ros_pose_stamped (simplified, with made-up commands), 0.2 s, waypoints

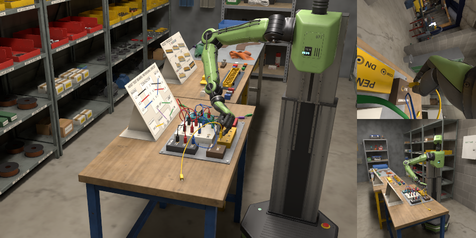R 340 -313 895, 63 -5 -77, 27 95 16, 2, tips 11 34 124, 16 57 125, 6 45 62, -10 43 55. Base. Camera 1945 169 1676, -84 -36 -40, -40 92 1
pose: {position: {x: 0.3399, y: -0.3135, z: 0.8949}, orientation: {x: 0.157, y: 0.929, z: 0.032, w: 0.335}}
gripper: {position: 0.0018}
thumb: {thumb_x: 0.0113, thumb_y: 0.0340, thumb_z: 0.1240}
index: {index_x: 0.0164, index_y: 0.0566, index_z: 0.1255}
middle: {middle_x: 0.0063, middle_y: 0.0451, middle_z: 0.0622}
ring: {ring_x: -0.0100, ring_y: 0.0432, ring_z: 0.0555}
base: {forward: 0.0000, left: 0.0000, turn_left: 0.000}

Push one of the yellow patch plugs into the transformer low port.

pose: {position: {x: 0.3444, y: -0.3144, z: 0.8920}, orientation: {x: 0.199, y: 0.918, z: 0.014, w: 0.342}}
gripper: {position: 0.0002}
thumb: {thumb_x: 0.0137, thumb_y: 0.0453, thumb_z: 0.1207}
index: {index_x: 0.0181, index_y: 0.0455, index_z: 0.1217}
middle: {middle_x: 0.0063, middle_y: 0.0451, middle_z: 0.0621}
ring: {ring_x: -0.0100, ring_y: 0.0428, ring_z: 0.0559}
